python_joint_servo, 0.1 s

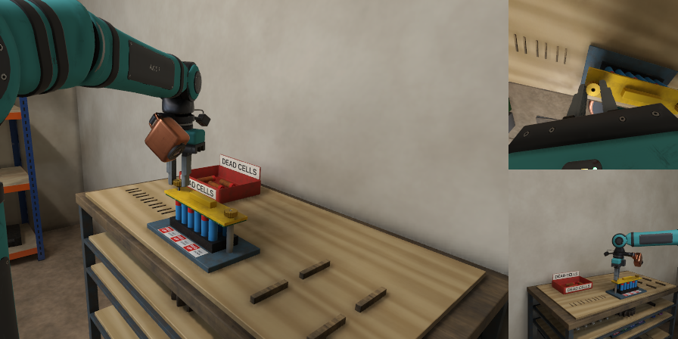R joints -1 -5 103 0 82 -169, 603 7 124, 0 0 -100, -17 -98 0, 24. Base. Camera -169 -297 377, 95 16 -26, 18 -98 5
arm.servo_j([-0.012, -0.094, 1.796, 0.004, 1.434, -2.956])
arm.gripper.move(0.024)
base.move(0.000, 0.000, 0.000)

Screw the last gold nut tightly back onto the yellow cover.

arm.servo_j([-0.011, -0.093, 1.805, 0.004, 1.424, -2.957])
arm.gripper.move(0.014)
